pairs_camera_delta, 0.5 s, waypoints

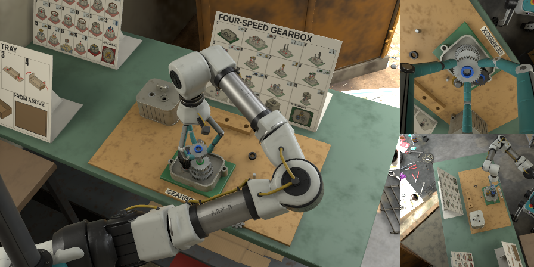R -5 45 1272, 8 64 77, -99 -4 14, 44, tips 0 -28 198, 24 14 199, -25 15 199. Base. Camera 1157, -7 -64 -77

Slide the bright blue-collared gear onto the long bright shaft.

position x=+4 y=+27 z=+31 rotation rx=+0.0 ry=+0.0 rz=-0.2 grip=-14 thumb thumb_x=+0 thumb_y=+17 thumb_z=-5 index index_x=-23 index_y=-13 index_z=-8 middle middle_x=+24 middle_y=-15 middle_z=-9 | base forward=+0 left=+0 turn_left=+0.0
